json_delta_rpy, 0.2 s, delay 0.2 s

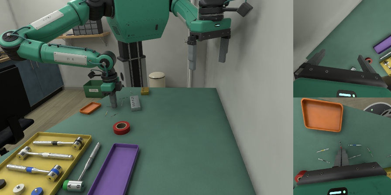R 370 -304 12, 0 0 -100, -80 60 0, 1. L 700 -74 240, 0 0 -100, 0 -100 0, 110. Camera 1107 -484 401, -81 38 -44, 46 89 -7

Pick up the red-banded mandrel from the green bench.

{"right": {"position": {"x": 0.3, "y": -0.1, "z": 1.5}, "grip": 0.00}, "left": {"position": {"x": 0.0, "y": -0.1, "z": 0.0}}}
